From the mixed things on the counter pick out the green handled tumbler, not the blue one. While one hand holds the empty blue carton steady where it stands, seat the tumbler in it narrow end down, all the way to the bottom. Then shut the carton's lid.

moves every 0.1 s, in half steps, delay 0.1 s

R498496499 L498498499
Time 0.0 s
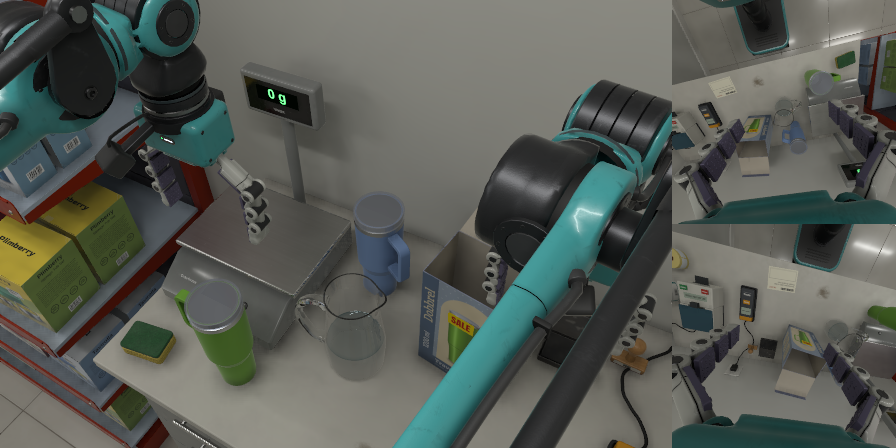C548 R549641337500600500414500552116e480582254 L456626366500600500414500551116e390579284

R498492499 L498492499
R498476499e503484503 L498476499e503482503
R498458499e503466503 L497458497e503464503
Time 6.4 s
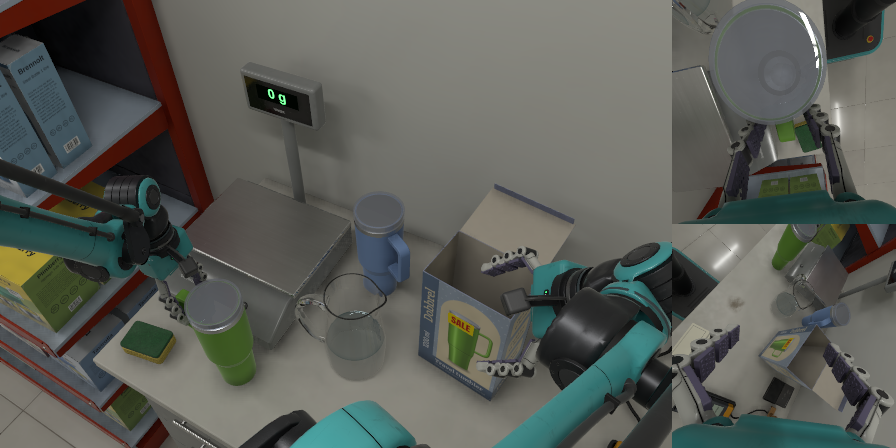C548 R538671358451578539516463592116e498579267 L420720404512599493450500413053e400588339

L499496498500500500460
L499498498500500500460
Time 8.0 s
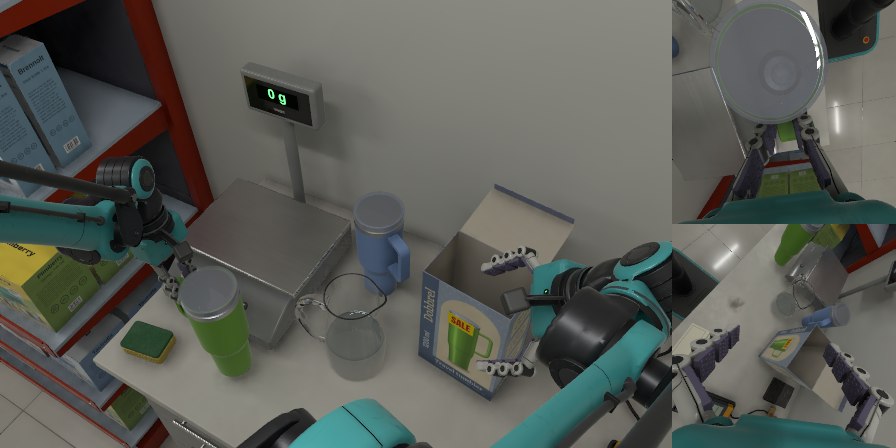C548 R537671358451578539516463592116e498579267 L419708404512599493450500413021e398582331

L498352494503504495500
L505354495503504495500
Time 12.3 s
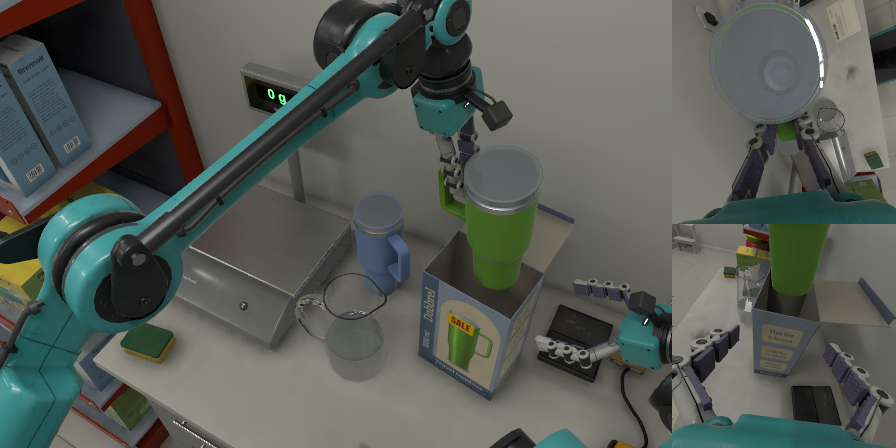C548 R572702380430542558564500577116e537634287 L535648402521598500437513423021e442602330

R488500503 L495492497
R482504511
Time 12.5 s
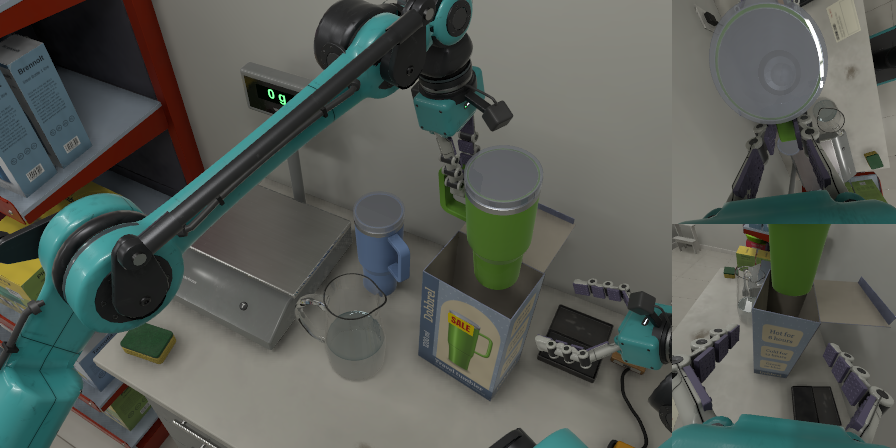C548 R572702380430542558564500577116e537634287 L535648402521598500437513423021e442602330

R472512520
R462520530 L496494499499500496500
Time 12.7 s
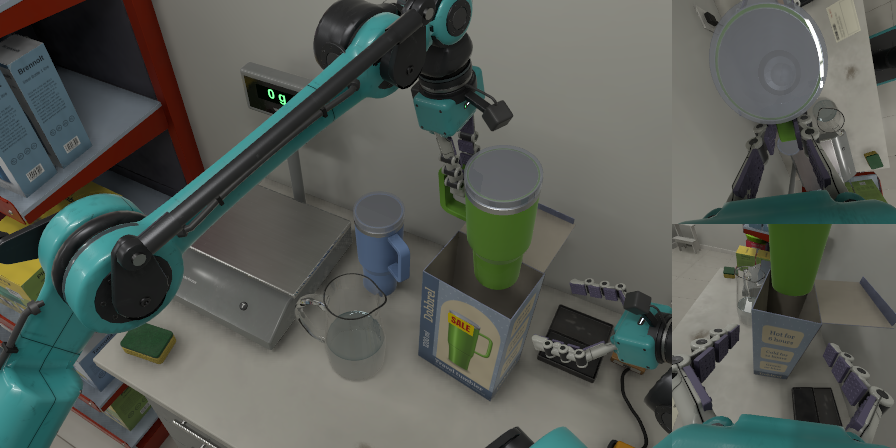C548 R571703381430542558564500577116e536634287 L535647401521598500437513423021e442602330

R453524535
R450526538
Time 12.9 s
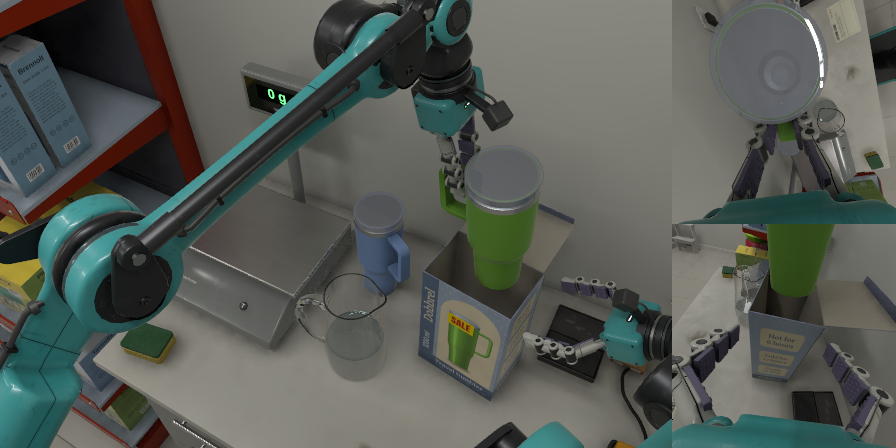C548 R567706384430542558563500577116e535635289 L535648402522598500437514423021e442601330

R448524538 L496492499
R451522535
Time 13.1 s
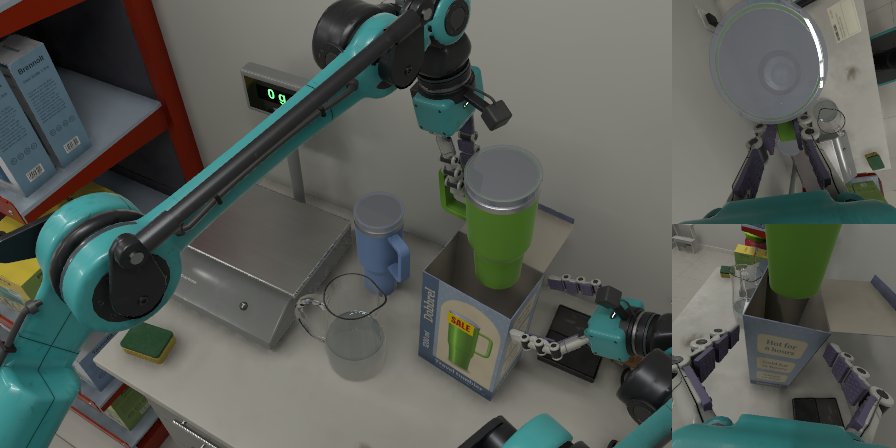C548 R563708388430542558564500577116e534635291 L535647402522598500437514423021e442601330

R459518527
R472512520
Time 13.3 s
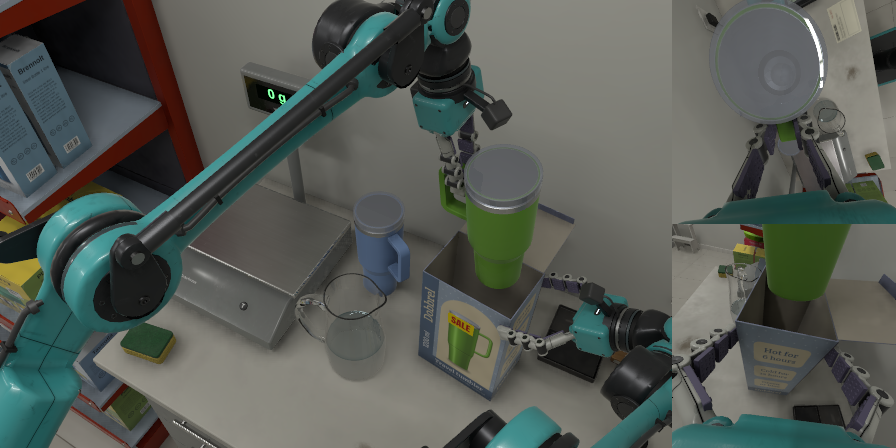C548 R559710390430542557563500577116e532636293 L535647402522598500437514423021e442602330

R484504508
R490498503
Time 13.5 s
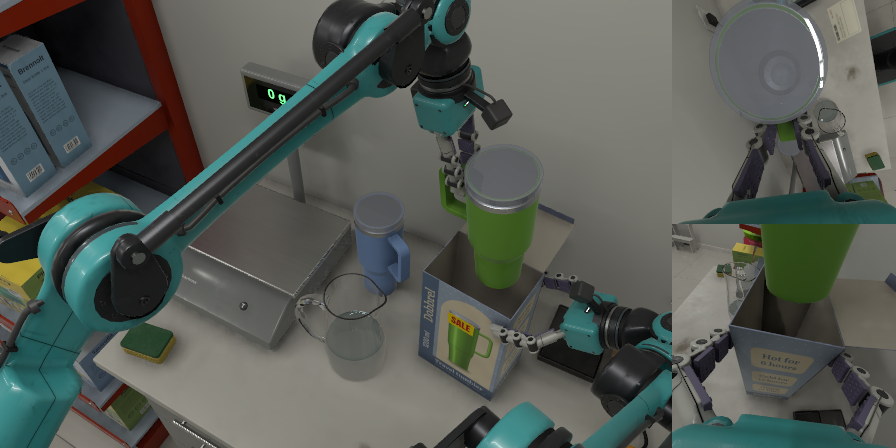C548 R558711392430542558564500577116e532636294 L535647402522598500437514423021e442602330

R494496500
R496496499500500500491
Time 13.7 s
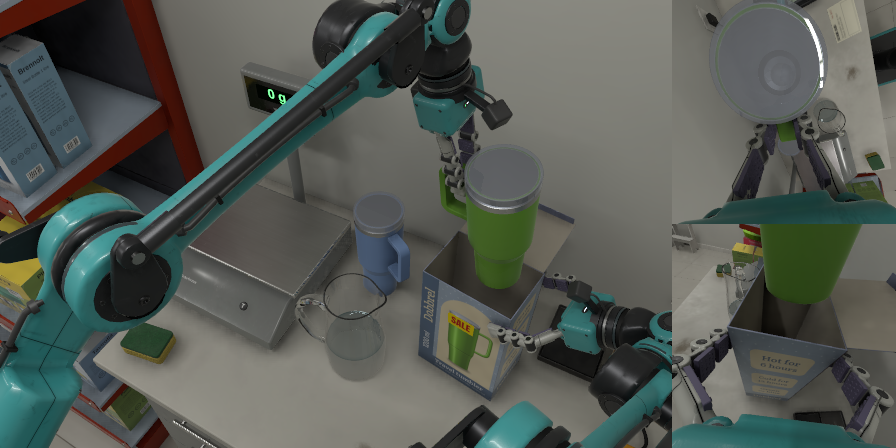C548 R557712392430542558564500577116e532636294 L535647402522598500437514423021e442601330

hold
hold
hold
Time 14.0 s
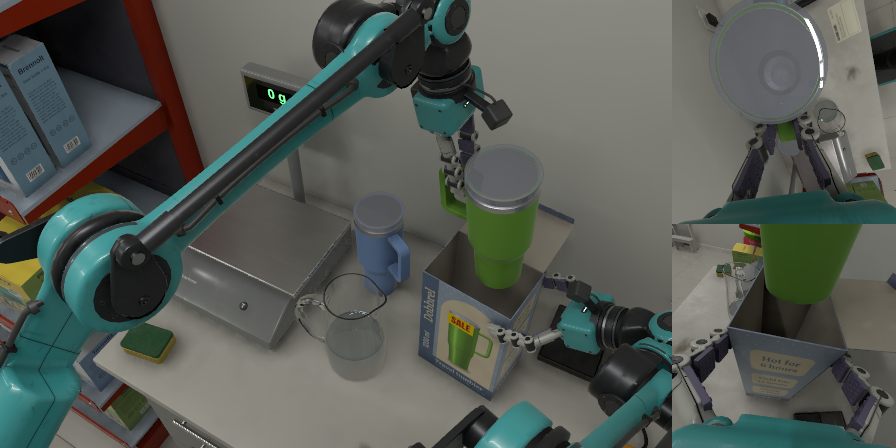C548 R557712392430542558564500577115e532636294 L535647402522598500437514423021e442601330

hold
R496496499
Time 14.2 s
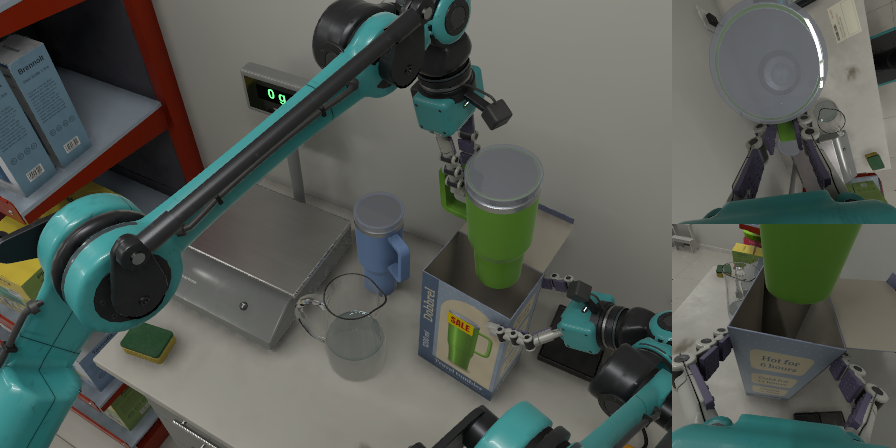C548 R557712392430542558564500577111e532636294 L535647402522598500437514423021e442601330

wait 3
L496496499
L496506499
L496518499498500499500
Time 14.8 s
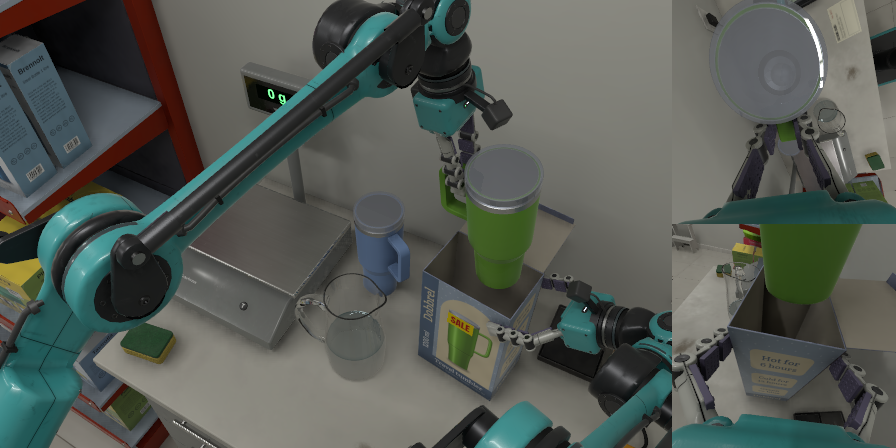C548 R557712392430542558564500577111e532636294 L535647402522598500437514423021e442602330

L499540502
L502560506496500501500
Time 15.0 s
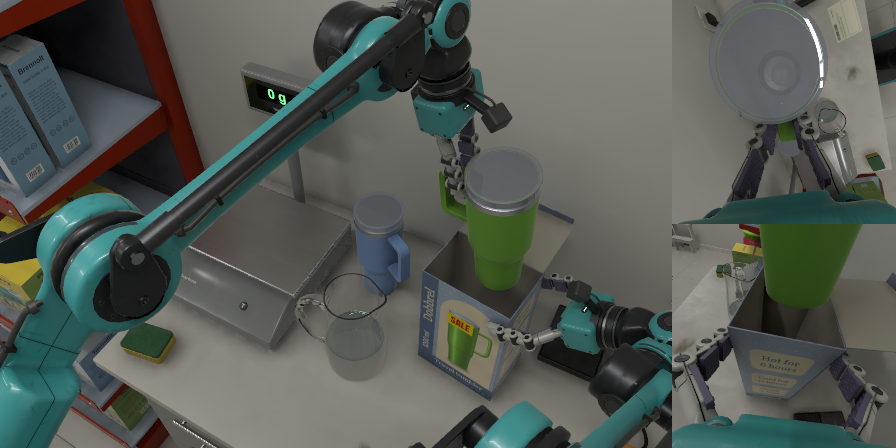C548 R557712392430542558564500577111e532636294 L535649402522598500437514423021e442601330

L506580509495500503500
L509588510495500503500
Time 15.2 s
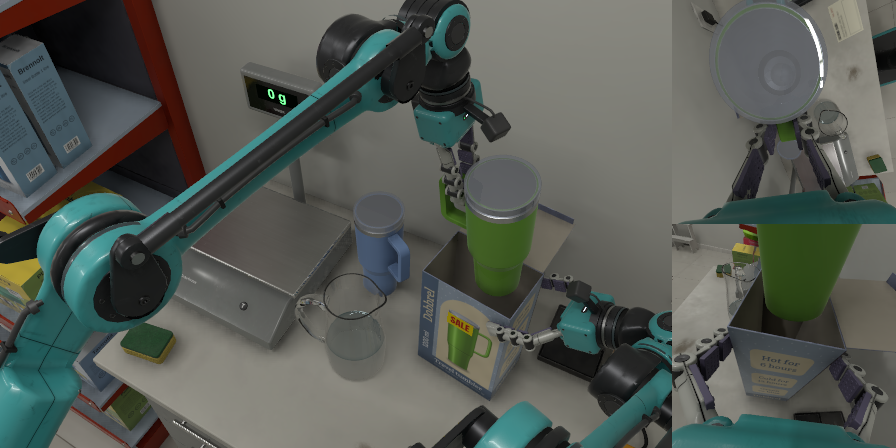C548 R557712392430542558564500577111e532636294 L535654402522598499437513423021e442602330

L511592510495500503500
L511592510495500503500
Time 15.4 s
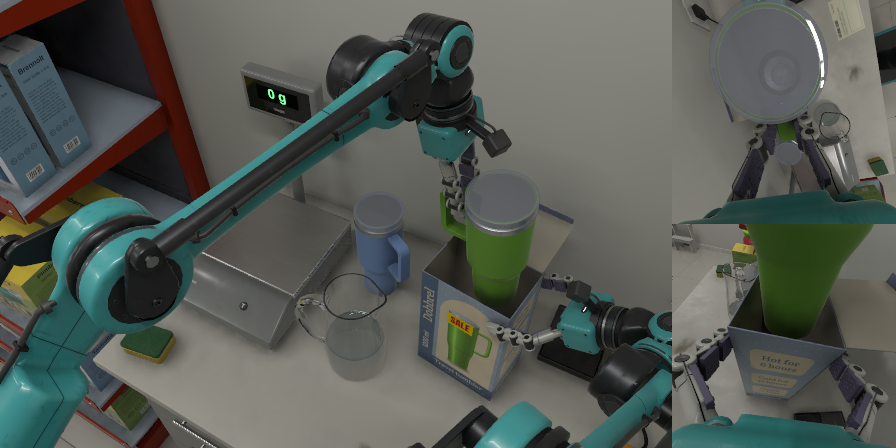C548 R557712392430542558564500577111e532636294 L536662403520598497437511423021e444605332

L508592508495500503500
L506594507495500503500
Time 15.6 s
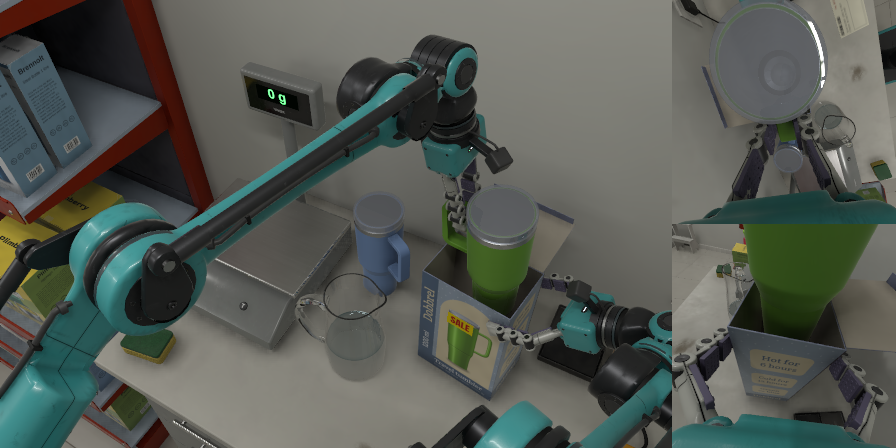C548 R557712392430542558564500577111e532636294 L538673404518598496437508423021e447612335

L503592505493500504500
L503590503493500506500
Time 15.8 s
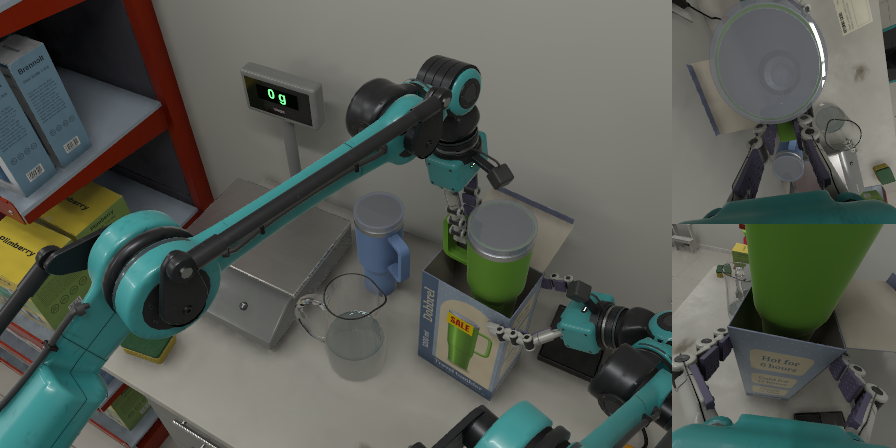C548 R557712392430542558564500577111e532636294 L539679405517598495437507423021e448614336

L501584504
L501580502495500503500
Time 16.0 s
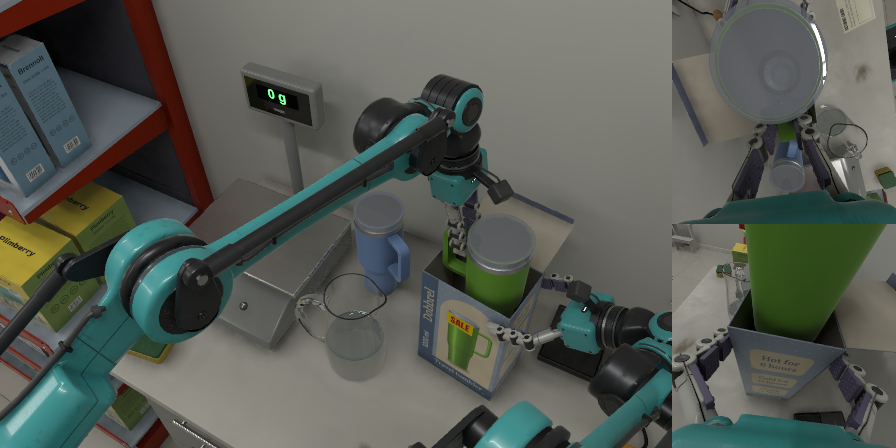C548 R557712392430542558564500577111e532636294 L539688406515599493437504423021e450619337

L498574501
L498572499496500501500
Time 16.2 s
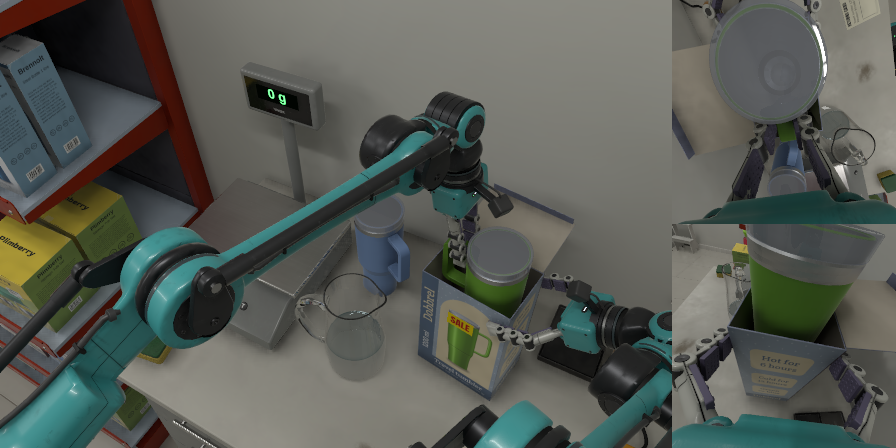C548 R557712392430542558564500577111e532636294 L540695406513599492437502423021e451623339

L496570499
L495568497
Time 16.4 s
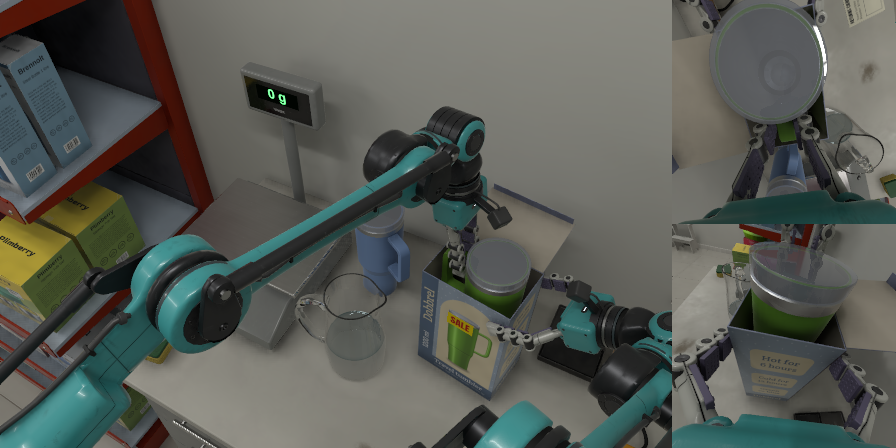C548 R557712392430542558564500577111e532636294 L540702406512599491437501423021e452627340

L495562497
L495554497
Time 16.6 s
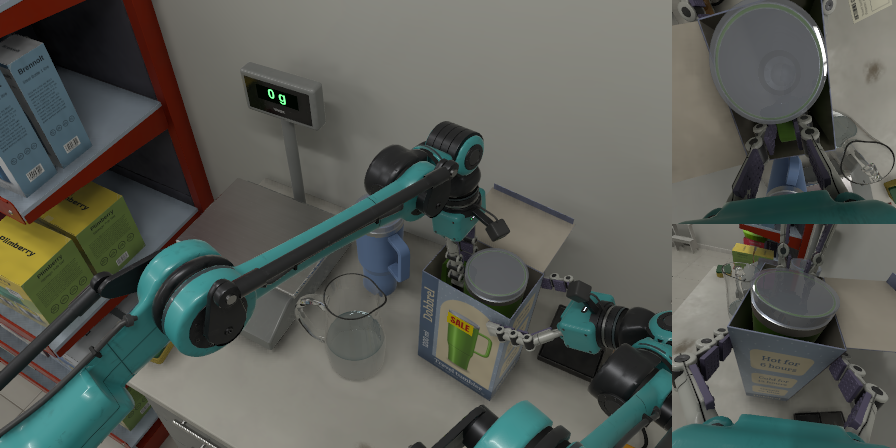C548 R557712392430542558564500577111e532636294 L540710406512599491437500423021e453631340

L496542499
L496530499
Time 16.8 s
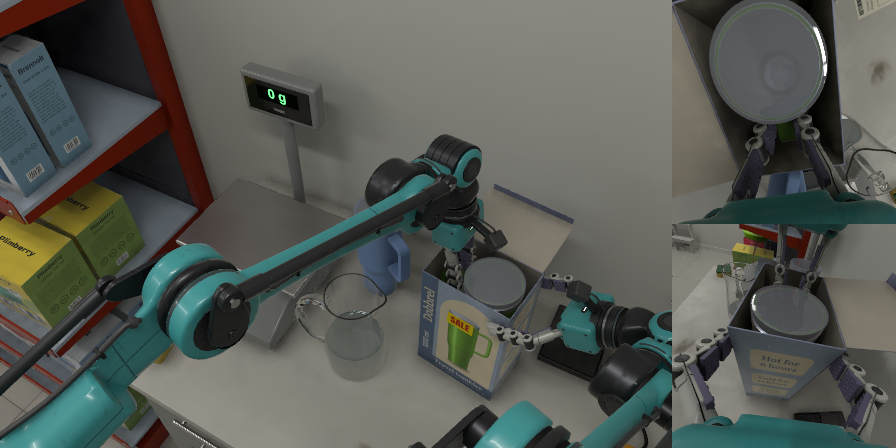C548 R557712392430542558564500577111e532636294 L540714406512599491437500423021e453632341

L496518499
L496510499
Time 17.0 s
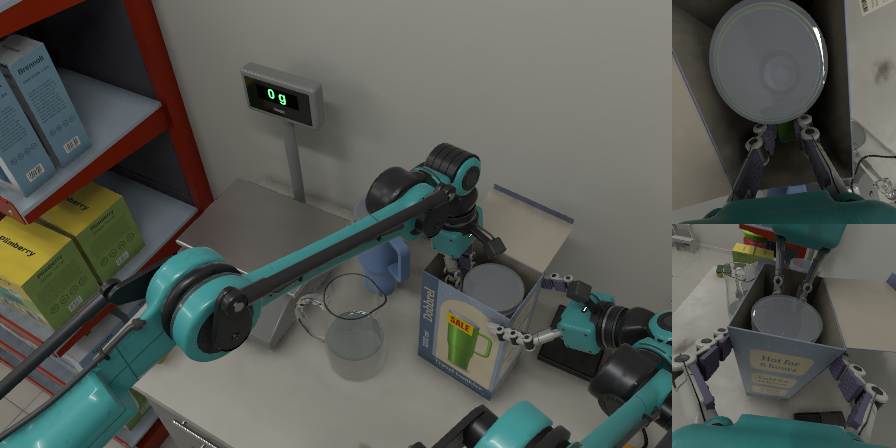C548 R557712392430542558564500577111e532636294 L540718406512599491437500423021e454634341

hold
hold
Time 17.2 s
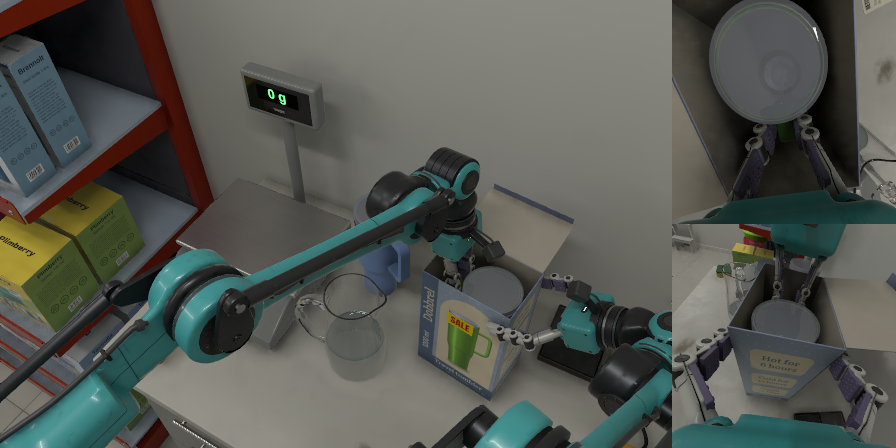C548 R557712392430542558564500577111e532636294 L540719406512599490437500423021e454635341

hold
L496494499
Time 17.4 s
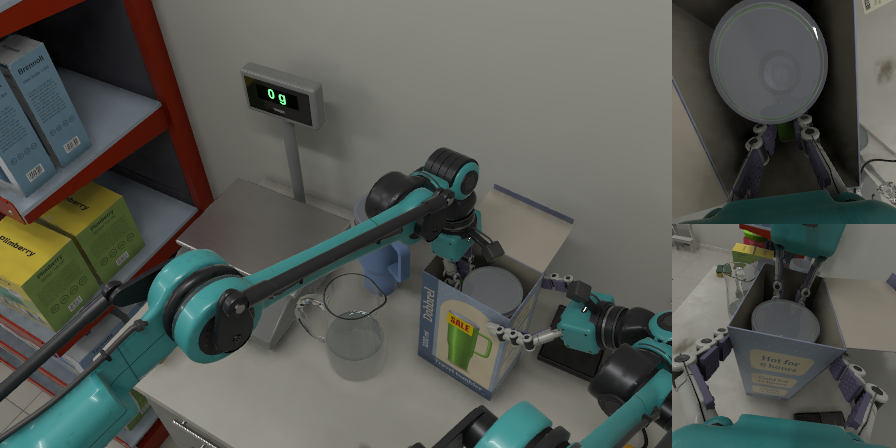C548 R557712392430542558564500577111e532636294 L540719406512599490437500423021e454635341

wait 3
L496492499499500498500
hold
hold
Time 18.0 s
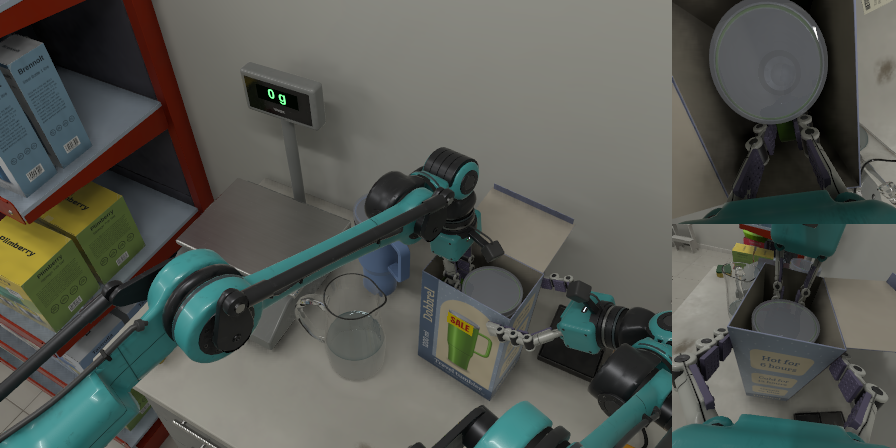C548 R557712392430542558564500577111e532636294 L540719406512599490437500423021e454634341

hold
L495494497499500498518
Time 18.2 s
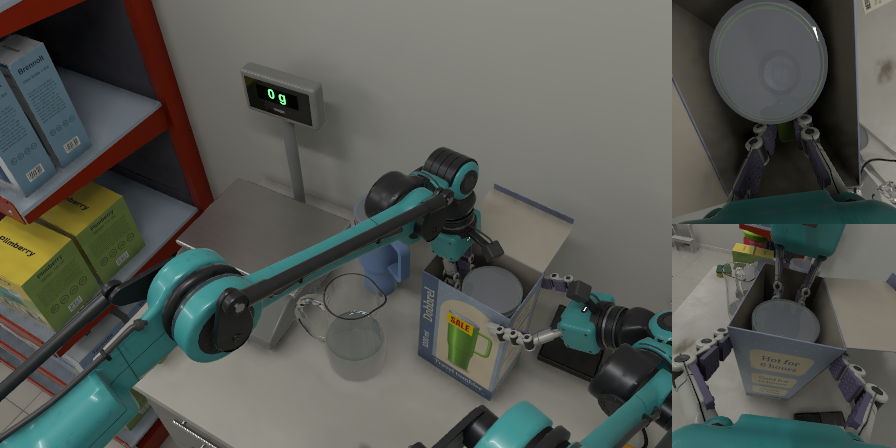C548 R557712392430542558564500577111e532636294 L540719406512599490437501423021e454634341

L495496497500500500500
hold
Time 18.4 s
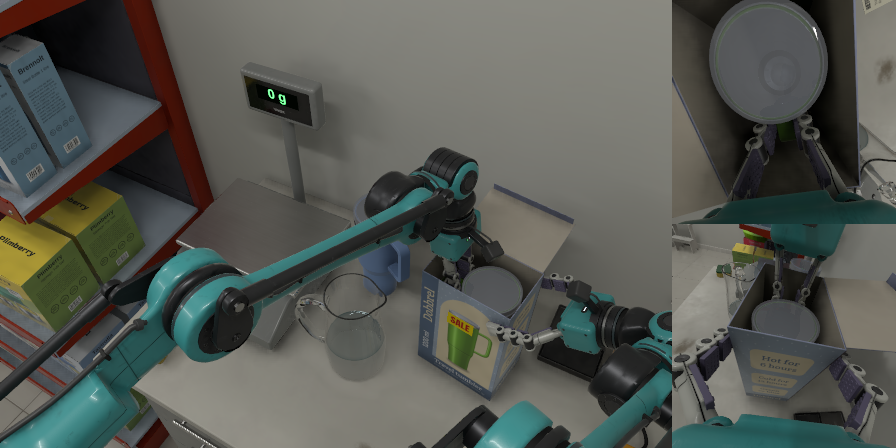C548 R557712392430542558564500577111e532636294 L540719406513599491437501423034e454634341

hold
R498496499500498500508 L498498499
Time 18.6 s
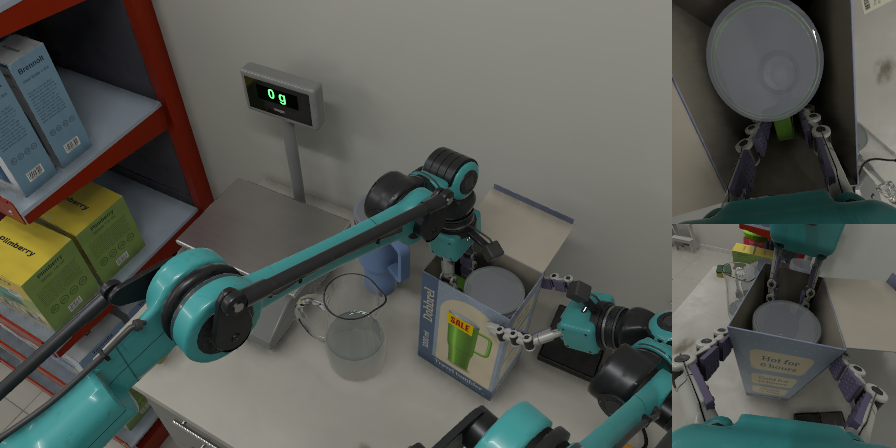C548 R557712392430542558564500577111e532636294 L540719406512599491437500423039e454634341

L496488499
R496496499500498500510 L496474501501500502500
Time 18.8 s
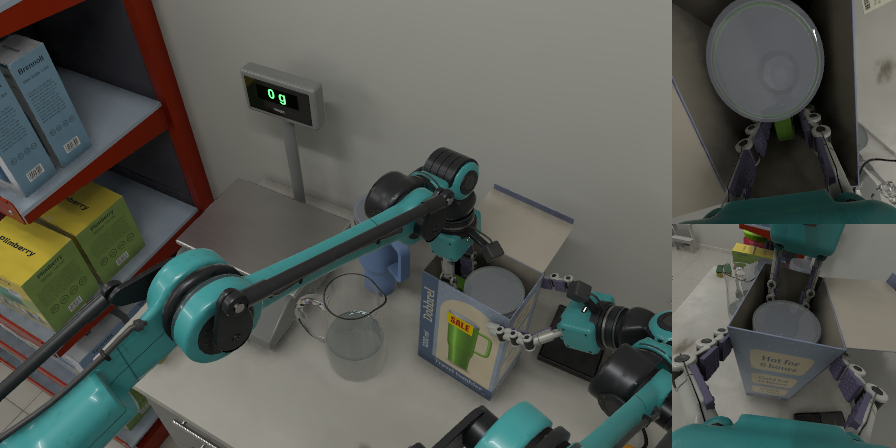C548 R557712392430542558563500577112e532636294 L540719406512599490437500423039e454634341

R496496499500500500503 L493446504
L487414507500500500505
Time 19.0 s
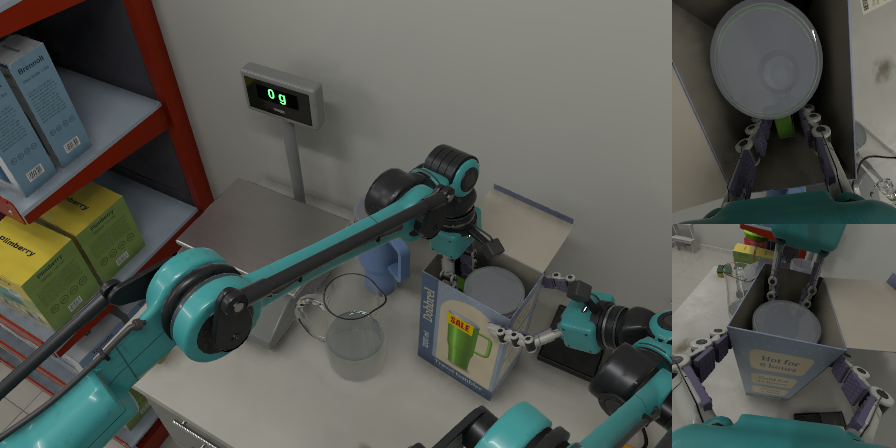C548 R557712392430542557563500578116e532637294 L540716406512599491437500423039e454634341

L482384509
L480366509500500500524
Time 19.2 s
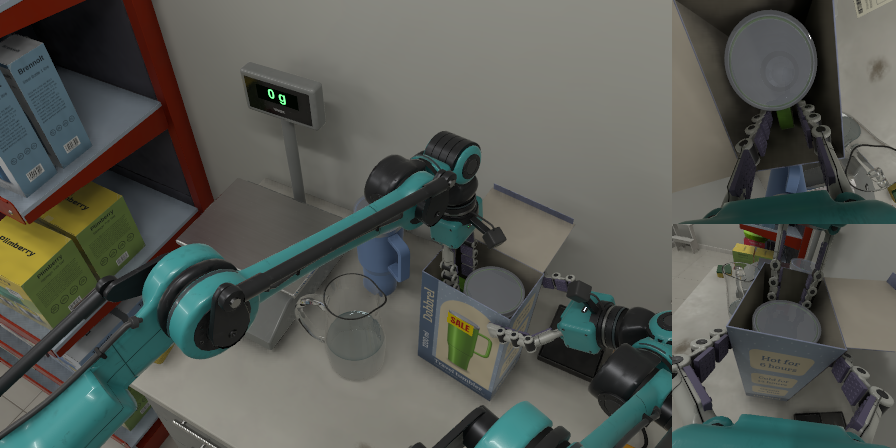C548 R557712392430542557563500577116e532636294 L539707407512599490437500423039e452630341

R498494499 L476360510500500500500
R501494496 L470360510500500500536
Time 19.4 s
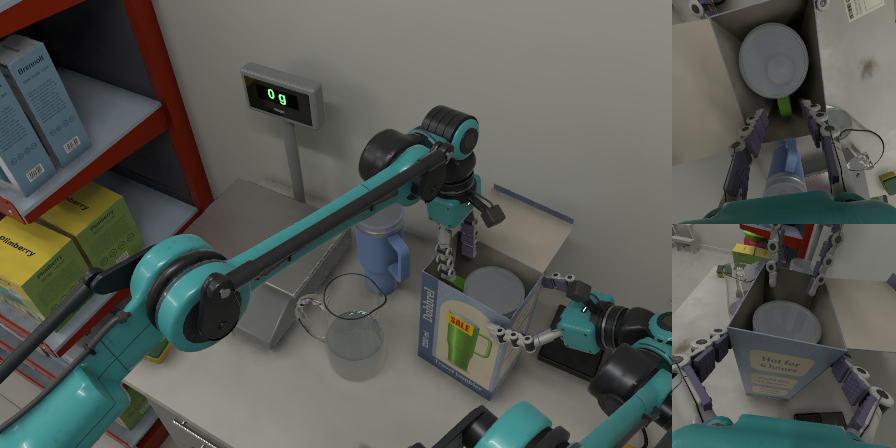C548 R557711392430542557563500577115e532636294 L537695408511599490437500423063e451626340

R513488486 L454366506
R528478474 L436376502500500500535
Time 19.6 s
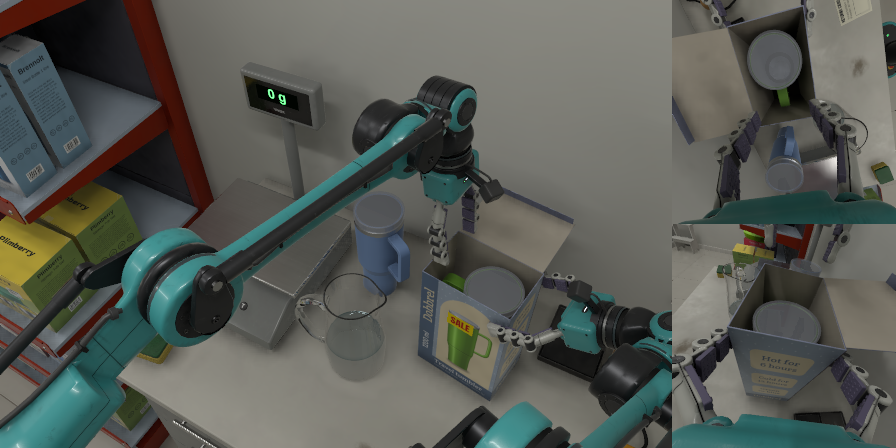C548 R558711392430542557563500577115e532637294 L535687409511599490437500423085e450625340

R545466459 L412394496
R557458448499500498494 L392414489500500500517
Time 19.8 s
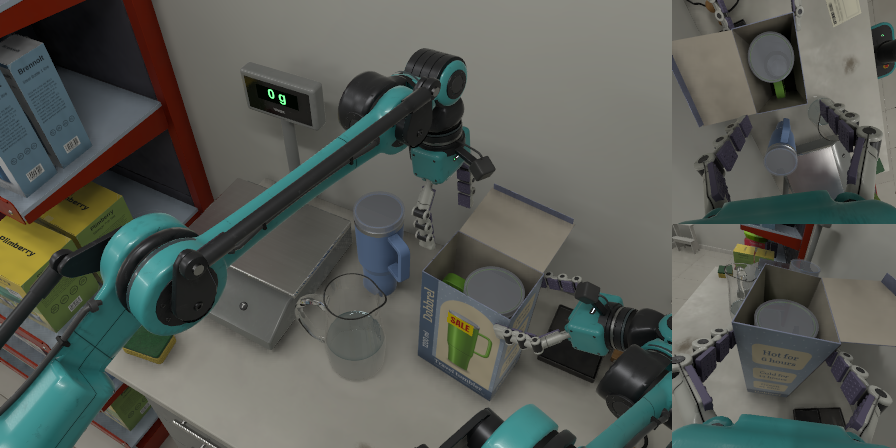C548 R562709389430542557563500577115e533636292 L528675409511599490437500423109e445613338

R559460450499502498500 L376436485
R554464461500506500490 L365452481
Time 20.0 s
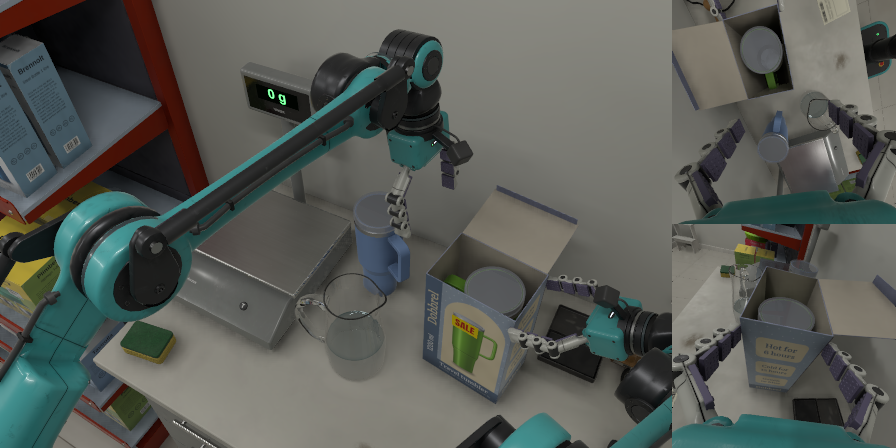C548 R565707385430543557563500577112e534635291 L521670409512599490437500423116e441607337

R546472480500516500490 L363464480500500500500
R537482501502528501490 L363472480
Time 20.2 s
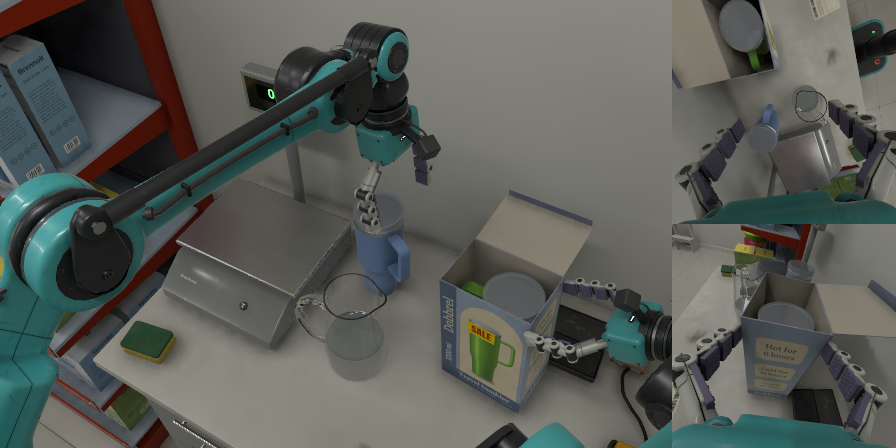C548 R572704382432543559566500575111e536634287 L507666407512599491437500423116e430592330

R531488517502538501490 L382478483
R530494527502544501490 L410482486
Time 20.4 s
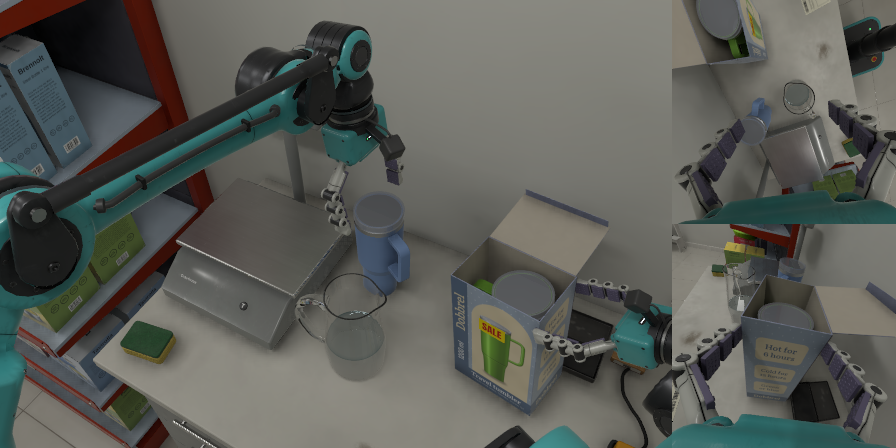C548 R574704382436543564571500570111e536633287 L499664406512599491437501423116e426589328

R531498531500548500500 L444488490
R533500533502548499500 L470492495
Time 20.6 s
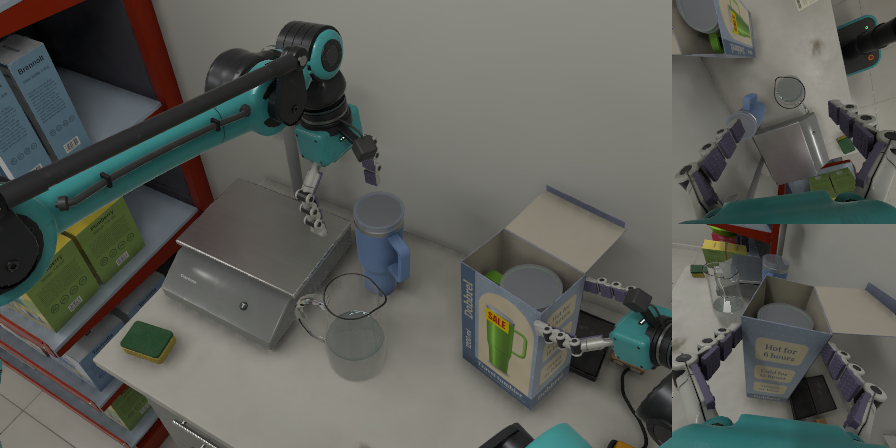C548 R577704386448543574582500558110e535627285 L491663404512599491437501422116e420583324

R533504539500546500500
R531508548500542500500 L496498499
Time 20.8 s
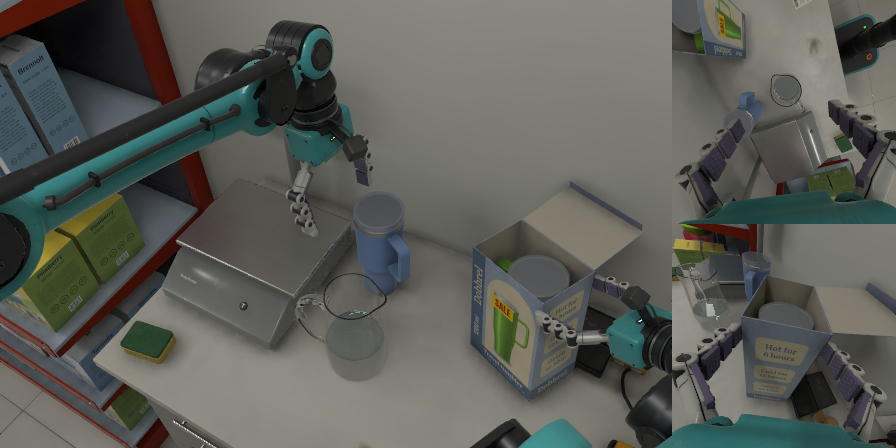C548 R579704388455542579587500550111e534626285 L489663404512599491437500423116e420583324

R536516575500542500500
R530526608498534501490
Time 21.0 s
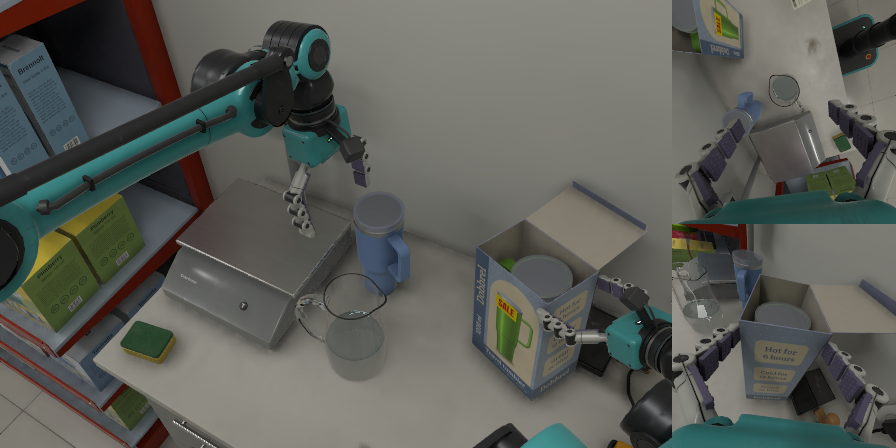C548 R581704388462541583591499542113e534626285 L489662402512599491437501423116e420583324

R519530638496520501460
R502508516498502501460 L503506518
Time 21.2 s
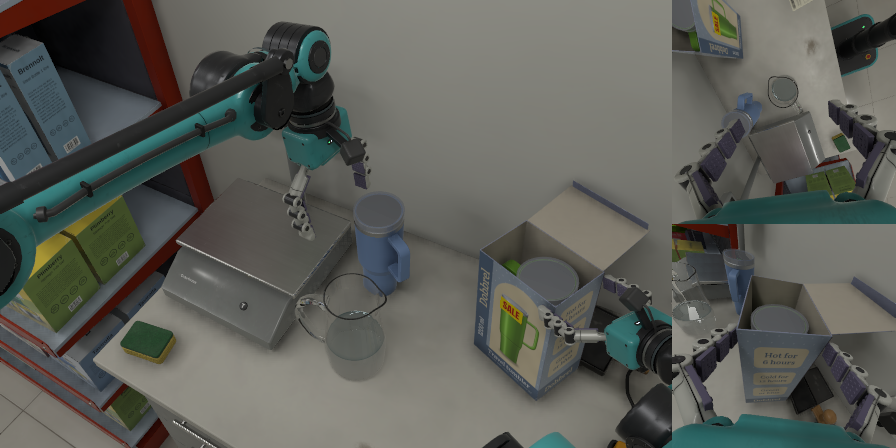C548 R582704389462541583591499542115e534627286 L489662402512599491437501423116e420584324

R500506515498504501460
R498506515498506501460
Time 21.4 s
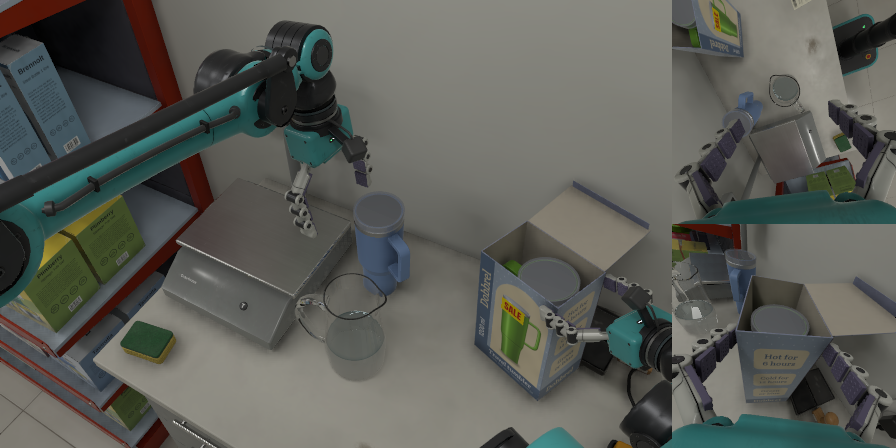C548 R582705389460541582590500544114e535627286 L490663404512599491437500422116e420584325

R496504517498510499460
R496504516
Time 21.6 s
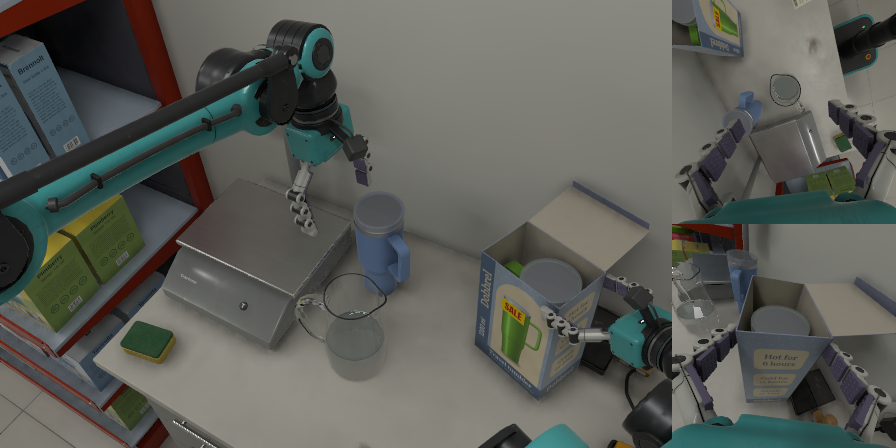C548 R582705389459541582590500545114e535627286 L490663404512599491437500422116e420584325

R498504515 L498498501
R499504513
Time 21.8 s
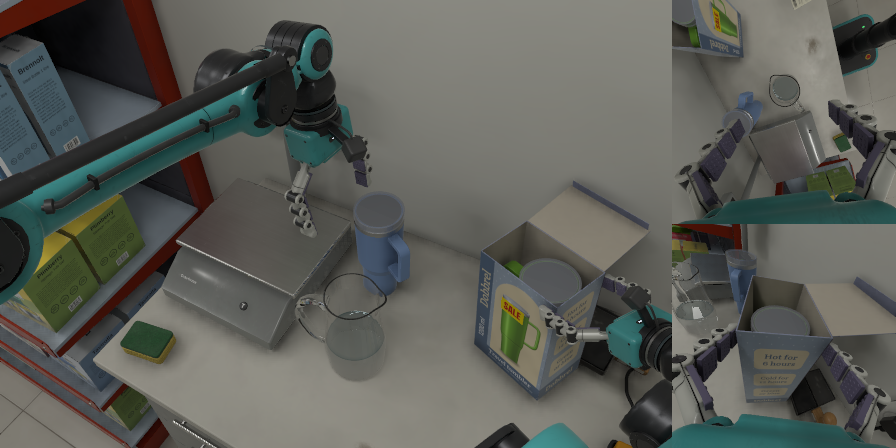C548 R581705389460541582590500544114e535626286 L489662403512599491437500423116e420584324

R499504511
R498502509 L499500502
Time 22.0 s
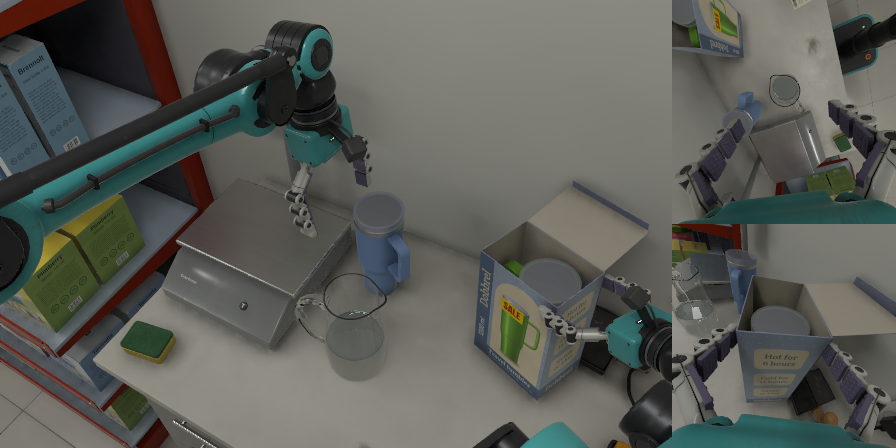C548 R581705389460541582590500544113e535626286 L490662404512599491437500423116e420584324

R498502507
R497502505
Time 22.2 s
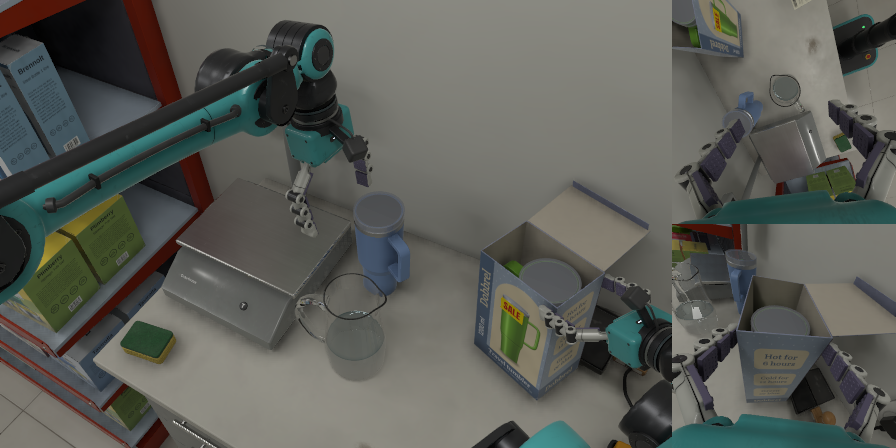C548 R581705389460541582590500544113e534626286 L490663404512599491437500423116e420584324

R497500503
hold
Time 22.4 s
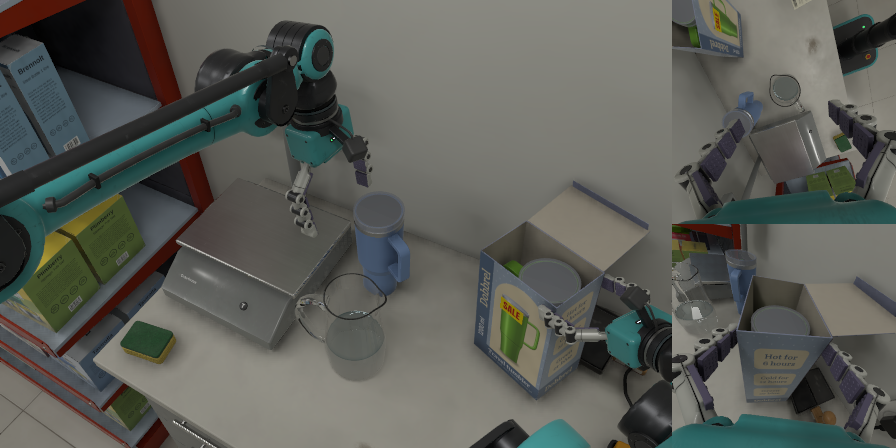C548 R581705389461541582590500543113e534626286 L490663404512599491437500423116e420583324

R496498501
R496498499
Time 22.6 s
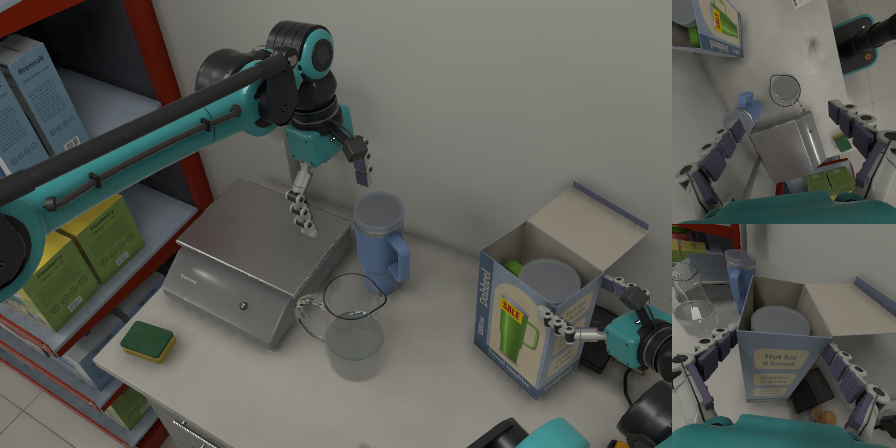C548 R581705389461541582590500543113e534625285 L490663404512599491437500423116e420583324

R496496499
R493498498500502500500
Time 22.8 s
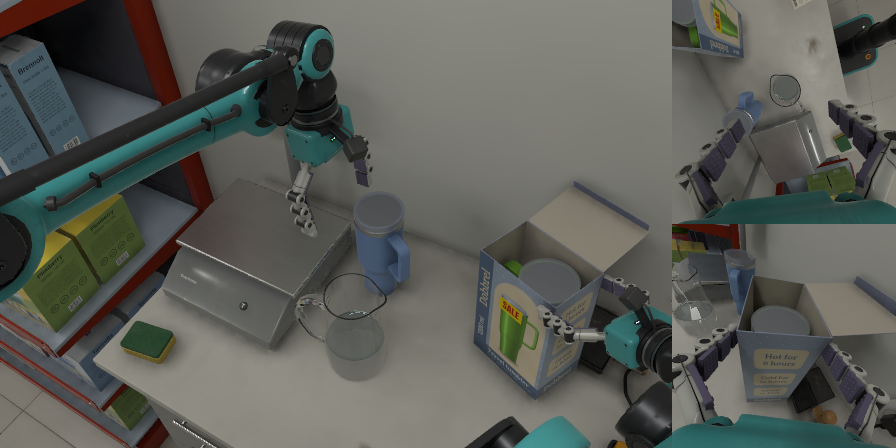C548 R581705389462541583591500542113e534624285 L490663404512599491437500423116e420583324

R489498497500498500500
R483500496502496501500
